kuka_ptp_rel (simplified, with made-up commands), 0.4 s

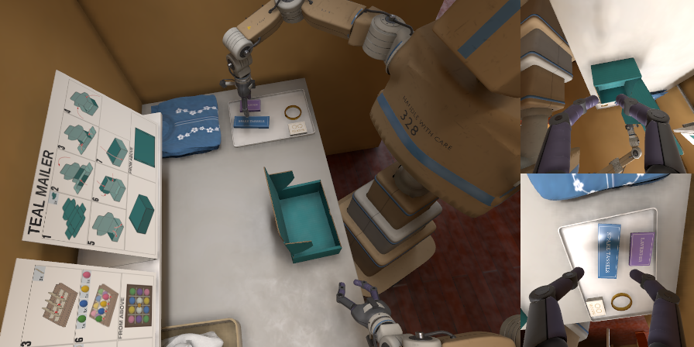R joints 100 71 -122 76 -68 8 -138, 331 -579 929, 0 0 -100, -58 -81 0, 69, tips 0 -43 146, 0 42 147. L joints 75 37 -82 68 -68 32 -81, 430 167 978, -13 -70 -70, 92 -34 17, 26, tips 0 21 146, 0 -21 147. Torso joints 586. Base. Camera 643 197 1942, -17 -43 -89, -85 52 -9

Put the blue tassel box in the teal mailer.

R: PTP_REL {A1 -7.99, A2 -2.39, A3 -0.46, A4 -3.03, A5 8.12, A6 0.75, A7 0.92}
R: GRIP(69.3)
L: PTP_REL {A1 -0.04, A2 0.11, A3 0.06, A4 0.16, A5 0.01, A6 -0.05, A7 0.03}
